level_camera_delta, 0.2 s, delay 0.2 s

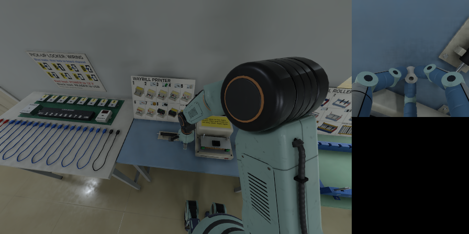R 56 658 323, 0 100 0, 11 0 99, 12, tips 0 -13 146, 13 7 146, -12 7 146. Base. Camera 692, 0 78 63, 100 0 0

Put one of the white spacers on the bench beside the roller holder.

R500516500500500500488t500506497i489495494m509497496 B500500500
